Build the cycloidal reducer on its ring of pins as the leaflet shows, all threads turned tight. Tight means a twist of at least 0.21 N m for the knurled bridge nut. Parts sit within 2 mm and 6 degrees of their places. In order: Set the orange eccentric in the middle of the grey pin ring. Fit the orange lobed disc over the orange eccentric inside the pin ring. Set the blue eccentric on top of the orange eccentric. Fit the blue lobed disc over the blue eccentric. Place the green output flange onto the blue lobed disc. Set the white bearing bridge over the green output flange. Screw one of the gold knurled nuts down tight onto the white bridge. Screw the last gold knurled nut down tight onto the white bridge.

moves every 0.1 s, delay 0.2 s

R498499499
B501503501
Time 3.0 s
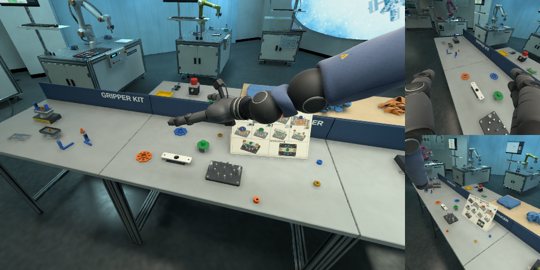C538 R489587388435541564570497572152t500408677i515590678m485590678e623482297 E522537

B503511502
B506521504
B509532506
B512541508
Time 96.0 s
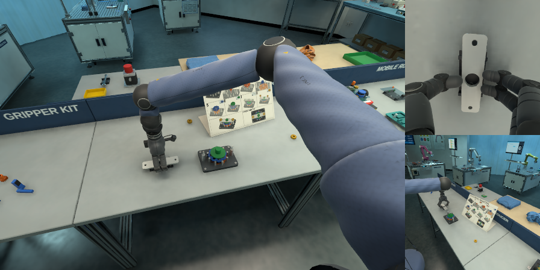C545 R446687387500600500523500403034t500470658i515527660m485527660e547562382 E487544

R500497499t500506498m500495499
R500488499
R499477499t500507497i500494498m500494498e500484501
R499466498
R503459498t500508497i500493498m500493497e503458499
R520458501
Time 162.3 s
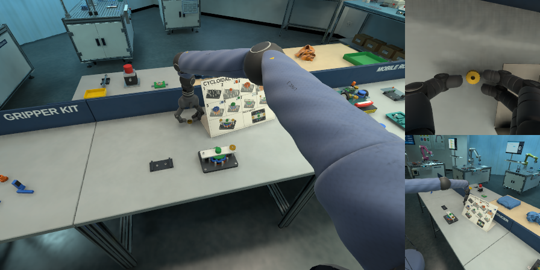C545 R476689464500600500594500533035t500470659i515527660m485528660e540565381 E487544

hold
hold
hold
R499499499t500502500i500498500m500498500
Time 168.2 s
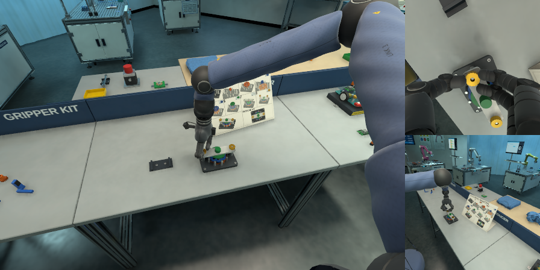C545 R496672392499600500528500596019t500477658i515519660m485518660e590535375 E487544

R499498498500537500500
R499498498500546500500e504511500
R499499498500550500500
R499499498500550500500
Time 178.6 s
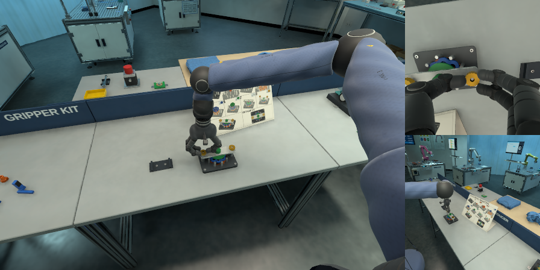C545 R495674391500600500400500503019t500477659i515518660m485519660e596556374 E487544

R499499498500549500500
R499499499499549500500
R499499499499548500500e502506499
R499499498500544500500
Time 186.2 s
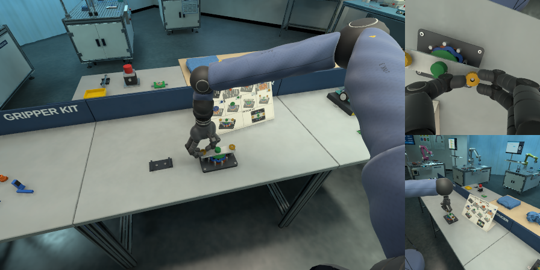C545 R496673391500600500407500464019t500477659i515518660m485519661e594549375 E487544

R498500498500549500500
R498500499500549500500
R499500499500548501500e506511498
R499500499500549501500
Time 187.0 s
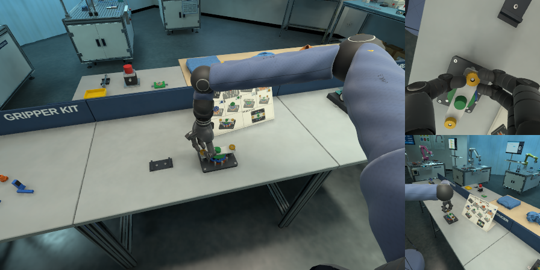C545 R495673391500600500452500587019t500477659i515518661m485519661e597558374 E487544

hold
hold
R499499498500496500500t500506497i500496498m500495498e499496501
R499498498500493500500t500502499i500498499m500498499e499490501
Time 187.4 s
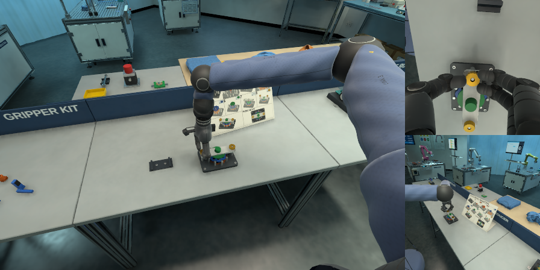C545 R495673391500600500477500597019t500477659i515518661m485519661e597559374 E487544

R499498498500490500500t500499500i500501500m500501500
R499498498501485500500t500498500i500502500m500502500
R499498499501471500500t500496500i500504500m500504500
R499498499500459500500i500504500m500504500e500493501
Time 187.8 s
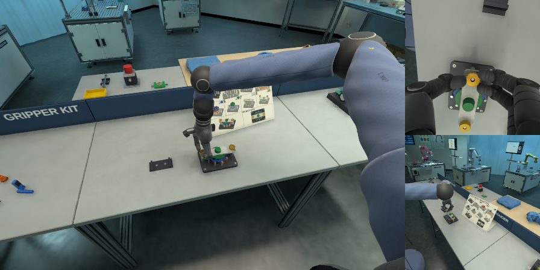C545 R495673391500600499466501594019t500477659i515519661m485520661e597556374 E487544

R499499499500453500500t500498500i500504500m500504500
R499499499501452500500m500502499e497491500
R500500498501451499500t500501500
R499497499500451500500
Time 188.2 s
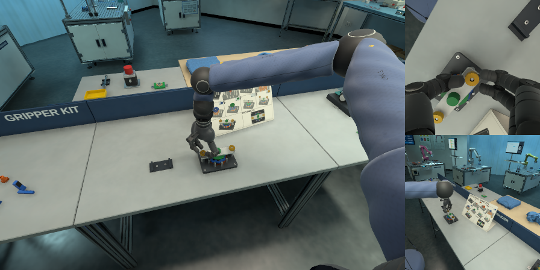C545 R495674391500600499419500559027t500474659i515523661m485524661e596555374 E487544

R499496499500452500500i500500499e498489500
R499499499500452500500e495489501
R499499498501451499500
R500499499501452499500
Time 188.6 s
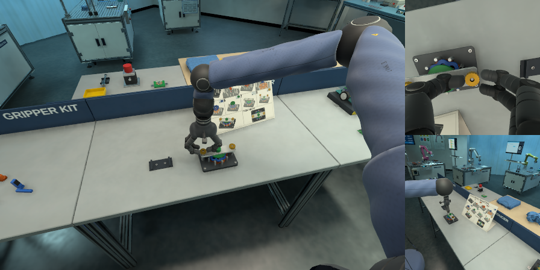C545 R495671391500600500400500491027t500475659i515524660m485524660e595548374 E487544

R500500499500451500500e498491500
R499498499500451500500
R499498498501452500500
R499498498501451500500e495491500
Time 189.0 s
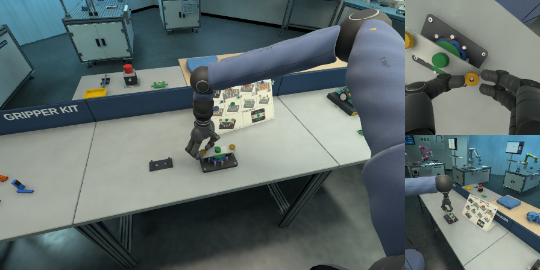C545 R496673391500600500431500428027t500475659i515524660m485524660e593545375 E487544

R499498499500452500500
R499498499500451500500e494490500
R500499499501452500500
R500499499501452500500e495490500
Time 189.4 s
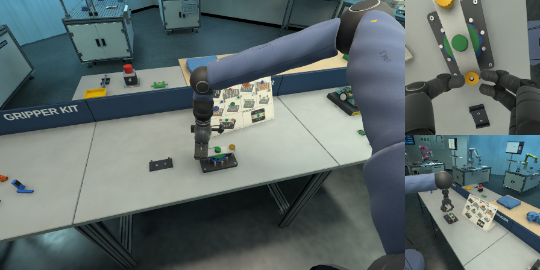C545 R495673391500600500496500400027t500475659i515524660m485524660e591540375 E487544

R500499498500451500500
R499498499500452500500
R499499498501452500500e494489499
R499498499501451500500
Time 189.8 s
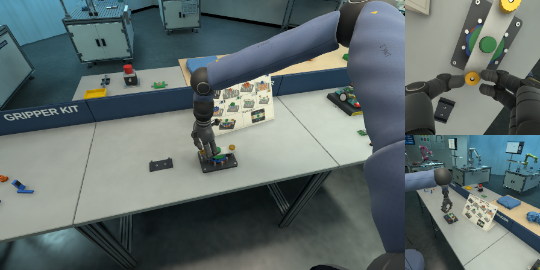C545 R496673391500600500562500422027t500475659i515524660m485524660e589535375 E487544

R499498499501450499500
R500498499500449499500e493488500
R499498499500449500500
R499498499500449500500e493487499
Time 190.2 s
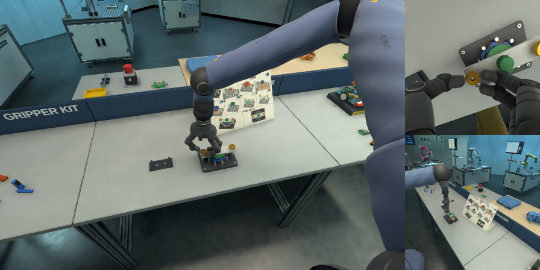C545 R496673391500600500599500483027t500475659i515524660m485524660e586529375 E487544

R499499498500450500500
R499498499501449500500e490487499
R500499499501449500500
R499498499501450500500
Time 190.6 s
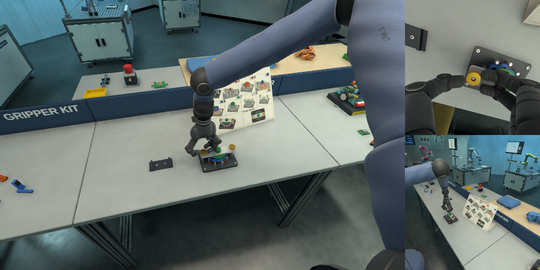C545 R495673391500600500583500555027t500475659i515524660m485524660e582523374 E487544

R499499499500456500500e490489499
R499499499500474500500
R499498499500492500500
hold
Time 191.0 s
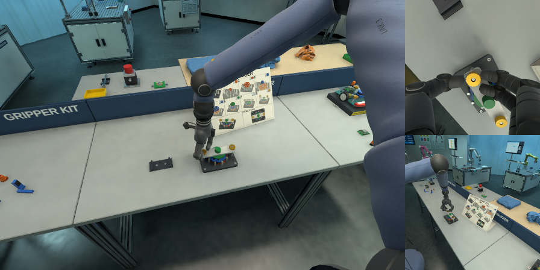C545 R496673391500600500531500595027t500475659i515524660m485524660e578517374 E487544

hold
R499499499500503500500t500505500i500495500m500495500e505508501
R499500499500506500500e509515502
R500500499500511500500m500495500e512521503
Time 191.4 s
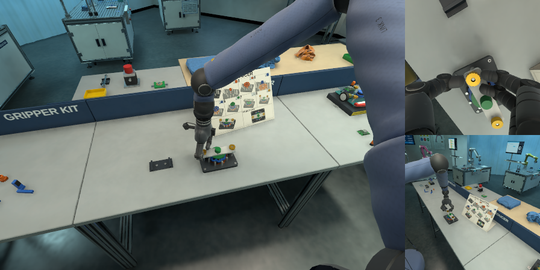C545 R496673391499600500529500596027t500475659i515524660m485524660e578516373 E487544

R500499499500517500500t500503500i500495500m500495500
R500499499500530500500t500500499i500499500m500499499
R499499499500543500500t500503498i500497499m500497498
R499500498500550500500t500506496i500495497m500495497
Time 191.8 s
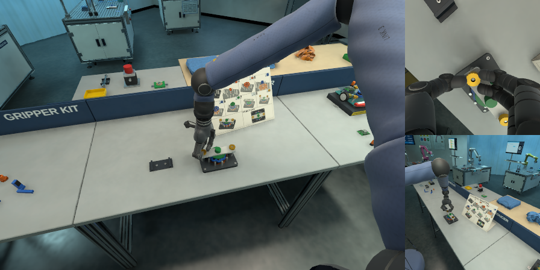C545 R496673391499600500548501588019t500478659i515519660m485520661e582522374 E487544

R500499498500551500500m500494497
R500499498500550500500t500507496i500494497m500493497e506515501
R500499497499550500500
R499499497499551500500
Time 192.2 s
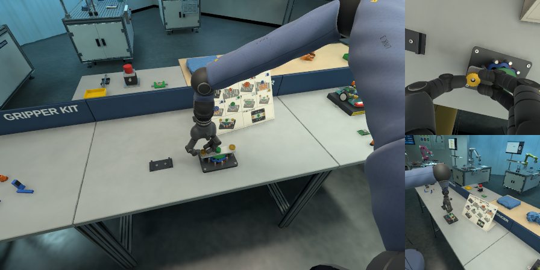C545 R496673391499600500594500534019t500478659i515519660m485520660e586529374 E487544

R500499497500551500500e506515501
R499499497500549500500
R499499497500550500500
R499499497499549500500e504515501
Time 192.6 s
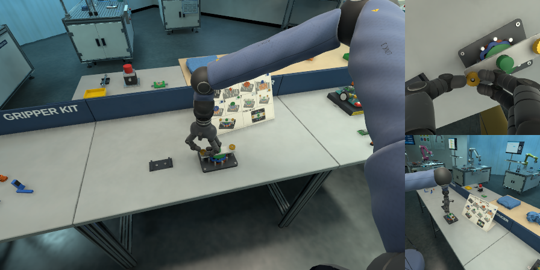C545 R496673391500600501592501461019t500478659i515519660m485520660e589534374 E487544

R499499497499548500500
R499499497500549500500e505512500
R498499497500548500500
R498499497500546500500e501504500
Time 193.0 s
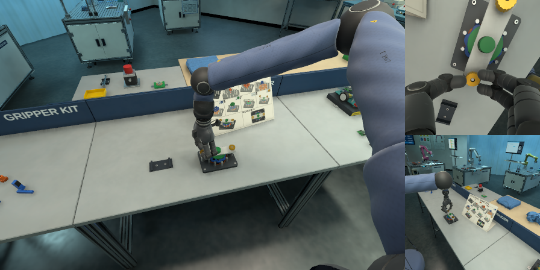C545 R496674391500600500543500410019t500478659i515518660m485519660e591540375 E487544

R498499497499545500500
R498499497499546500500e500507501
R498499497499547500500
R498499497500547500500
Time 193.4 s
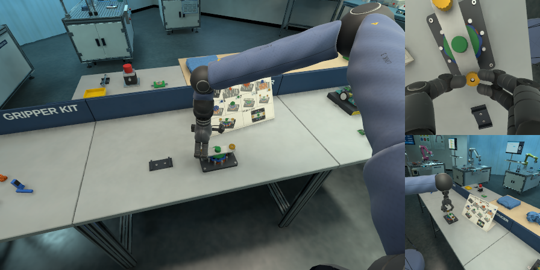C545 R496673391500600500475500403019t500477659i515518660m485519660e592541375 E487544

R498499497500547500500e503513500
R498499498500548500500
R498499498500549501500e504511499
R498499498500549501500
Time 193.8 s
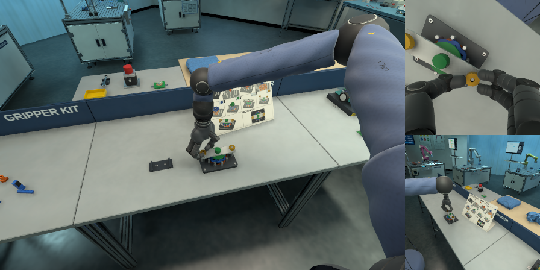C545 R496674391501600500419501442019t500477659i515518660m485519660e593547375 E487544

R498499498499548501500
R498499498499548500500e504512499
R498499498500548500500
R498499498500549500500
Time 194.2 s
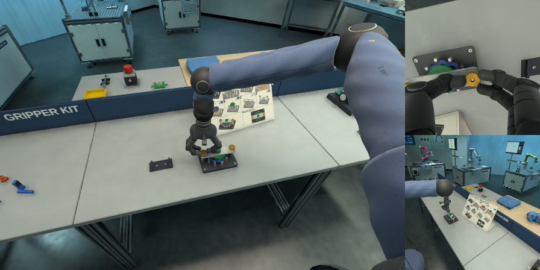C545 R496674391500600500400500509019t500477658i515518660m485519660e595551374 E487544

R499499499500548501500e504510498
R499499499500548501500
R499499499500548500500
R499499499500545500500
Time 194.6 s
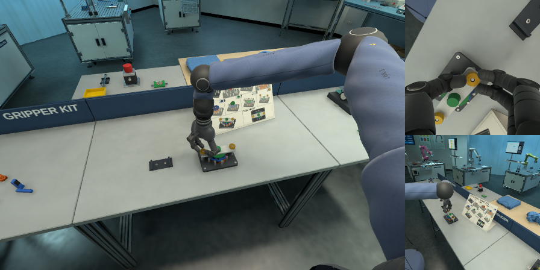C545 R495673391500600500431500573019t500478659i515518660m485519661e596555374 E487544

R499499499500529500500
Re503499499
R499499498500502500500t500507497m500495497
Rt500506498i500496498m500495498
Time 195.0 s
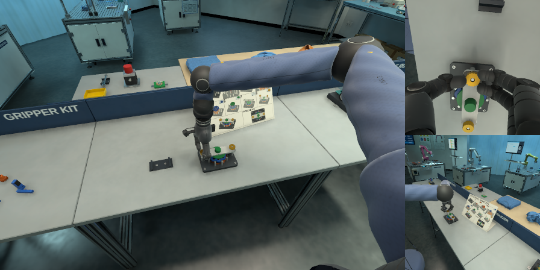C545 R495673391500600500476500597019t500478658i515518660m485519660e597559374 E487544

hold
R499499499500499500500t500504498i500497498m500496498
R499499499500497500500t500501499i500499499m500499499
R499498498500494500500t500499500i500501500m500501500e499487501
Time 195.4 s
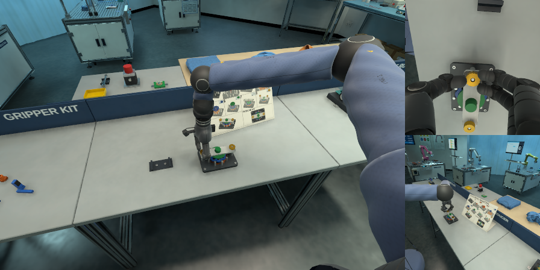C545 R495673391500600500477500597019t500478659i515519660m485520661e597558374 E487544

R499498498500490500500t500498500i500502500m500502500e498480501
R499498499500485500500t500496500i500504500m500504500
R500498499500472500500i500505500m500504500e500491500
R499497499501459500500t500498500
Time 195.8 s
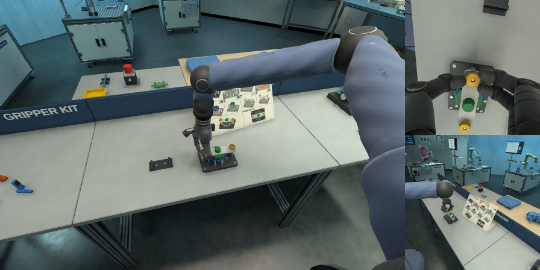C545 R495672391500600499466501594021t500477658i515520660m485521660e596553374 E487544

R499499499501453500500i500502500e496489501
R499500499500451500500
R499498499500452500500
R500499498500452500500e496492500
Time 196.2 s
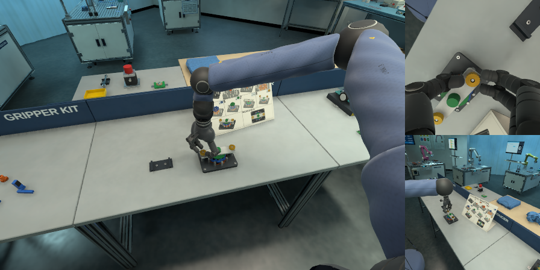C545 R495674391500600500419500559028t500474658i515524660m485524660e594551375 E487544

R500498499501451500500
R499498499501452500500
R499498498500451499500e494490501
R499499499500452499500
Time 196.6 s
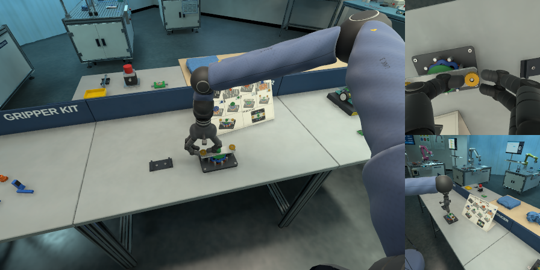C545 R495673391500600500400500491028t500474658i515524660m485524660e593545375 E487544

R499498499501453500500
R500498498501455500500
R500498498500454500500
R499499499500452500500
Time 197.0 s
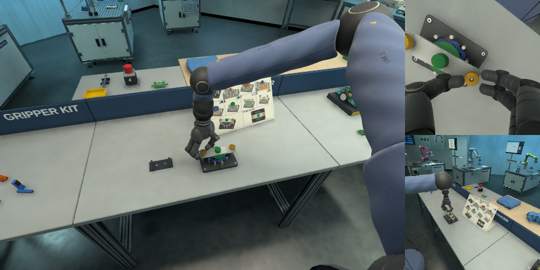C545 R496673391500600500430500429028t500474658i515524660m485524660e591541375 E487544

R499499499501451500500
R499499499501452499500
R499498498500452499500e495488500
R499498499500451500500
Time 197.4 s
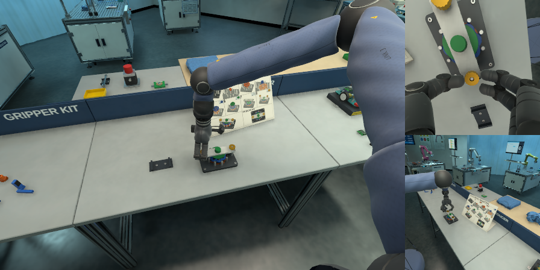C545 R496673391500600500493500400028t500474658i515524660m485524660e590538375 E487544

R500498499500449500500
R499499498501449500500e493489500
R499498499501450500500
R499498499501449500500e493487499
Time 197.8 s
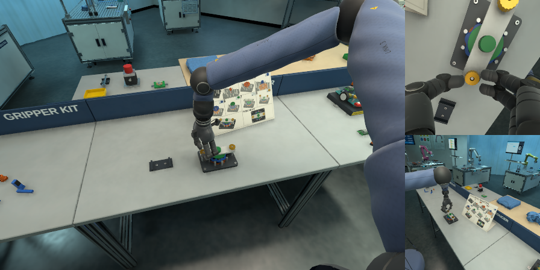C545 R496673391500600500561500421028t500474658i515524660m485524660e588533375 E487544

R500499499500449500500
R500498499500449500500
R499498499500449500500e491487499
R499499499501450500500
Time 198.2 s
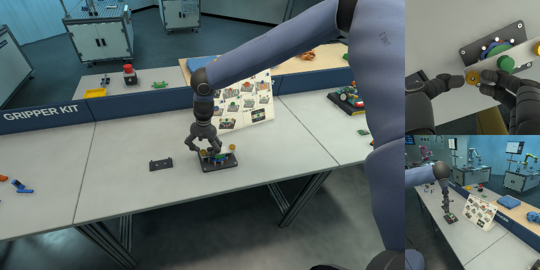C545 R496673391500600500599500484028t500474658i515524660m485524660e585526374 E487544

R499499499501450500500
R499499499501449500500e489487499
R499498499500449499500
R499498499500449499500
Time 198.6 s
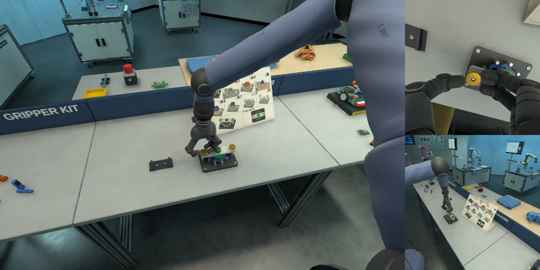C545 R496673391499600500584500555028t500474658i515524660m485524660e581521374 E487544

R499498499500455500500
R500498499500474500500
hold
hold
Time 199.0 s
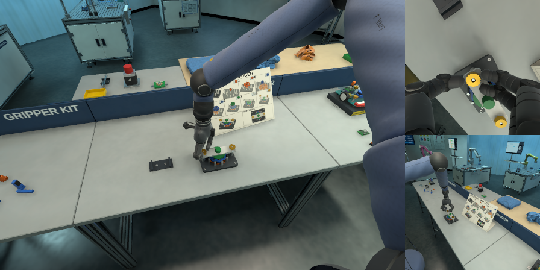C545 R496673391500600500531500595028t500474658i515524660m485524660e576514373 E487544

R499499499
hold
Rt500503500i500498500m500498500
R499499498500502500500t500506500i500495500m500494500
R499500498500505500500e507510502
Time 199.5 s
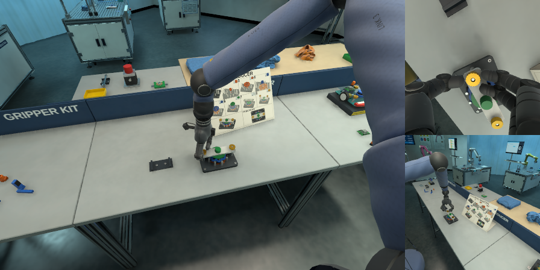C545 R496673391500600500529500596028t500474658i515524660m485524660e575514373 E487544

R499500499501509500500t500504500i500495500m500494500e514518503
R500499499500514500500t500498500i500495500m500499499e520525503
R500499499500524500500t500500499i500499499m500497498e523531503
R500500499500536500500t500503497i500497498m500496497
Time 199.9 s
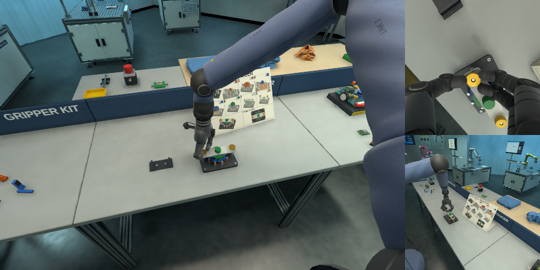C545 R496673391500600500538500593019t500478659i515520660m485521661e578517374 E487544

R500499498500544500500t500506497i500496497m500494497
R499499498500547500500
R499499497500549500500t500508497i500494498m500493498
R499499497500551500500t500507497e508515501
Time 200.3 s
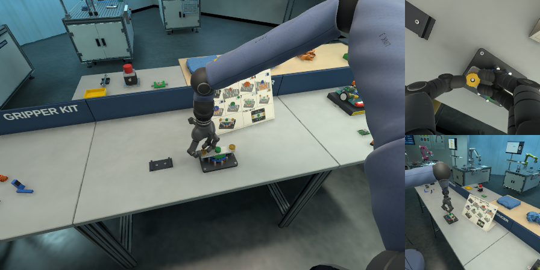C545 R496673391500600500580500560019t500478658i515519660m485520660e585527374 E487544

R500499497500550500500m500492497
R499499497500551500500i500494497
R499500497499551500500e506516501
R499500497499551500500
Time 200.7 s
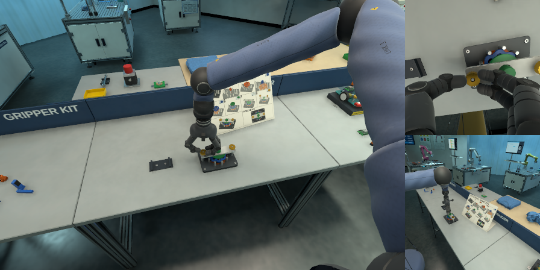C545 R496673391500600501600500490019t500478659i515518660m485520661e588533375 E487544

R499500497500549500500
R499500497500549500500e506514500
R499499497500547500500
R498499497500546500500
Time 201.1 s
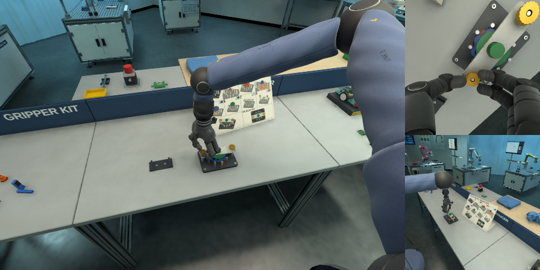C545 R496673391500600500567500426019t500478659i515518660m485519661e591539375 E487544

R498499497500545500500e501503500
R498499497499546500500
R498499497499548500500e500508501
R498499498499549500500
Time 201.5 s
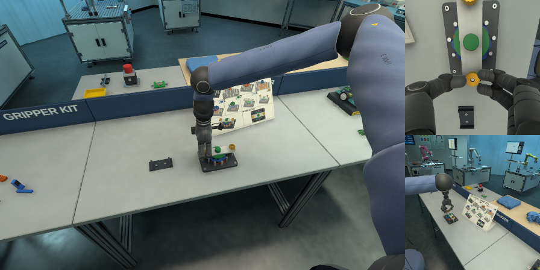C545 R496673391500600501505501400019t500477659i515518660m485519661e592541375 E487544

R498500498500549500500
R498500498500548500500e503513500
R498500498500548500500
R498500498500548501500
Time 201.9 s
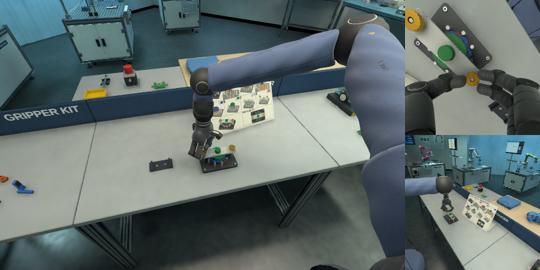C545 R496674391501600500438500421019t500477659i515518660m485519661e593547375 E487544

R498500498500549501500e506512498
R499500498499549501500
R499499499499549500500
R499499499499548500500t500509496i500496499m500494497e504511501
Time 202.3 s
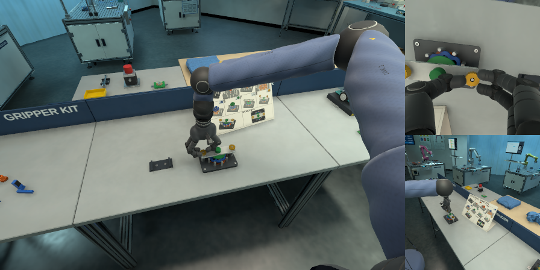C545 R495672391500600500402500481019t500477659i515518660m485519661e595549375 E487544

R498500499500544500500
R499499499500490500500
Ri500499499m500492496
R500499500
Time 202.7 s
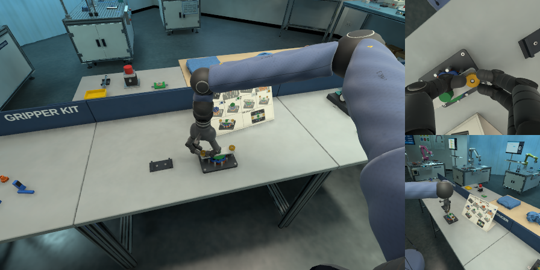C545 R495675391500600499409500541018t500478659i515516660m485520661e596555375 E487544

hold
hold
R499499499501501500500t500509495i500495498m500491496
R499500500502502500500t500513492i500492496m500488493e499494500
R499500500501503500500t500514492i500491496m500487493e496487501
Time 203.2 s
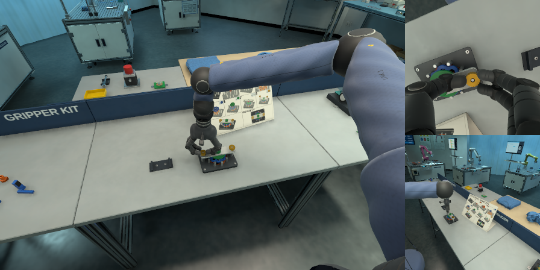C545 R496674391500600499401500517019t500478659i515518660m485520661e596555374 E487544

R499499500500504500500e496488501
R499499500500506500500
R499499500501508500500
R499499500501509500500
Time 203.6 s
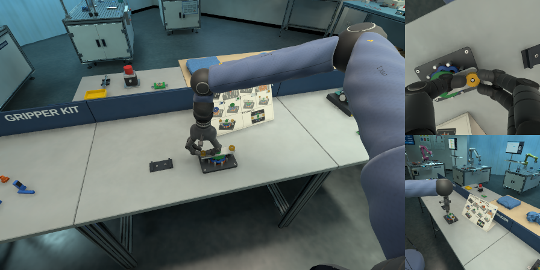C545 R496676391500600500402500521019t500478659i515518660m485520661e594552375 E487544

R499500500500509500500
R499500500500510500500
R499499500500509500500
R499499500500506500500
